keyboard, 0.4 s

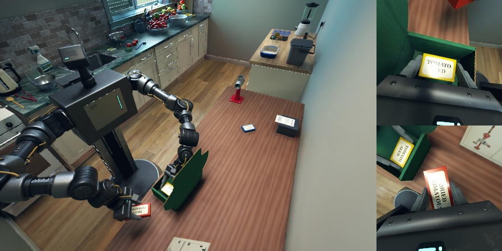R -242 767 285, 37 93 6, 15 0 -99, 51. L -124 832 403, -40 73 -55, -80 0 59, 81. Base. Camera 883, -3 69 72, 100 4 0

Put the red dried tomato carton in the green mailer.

R> x1 L> a1 f21 x2
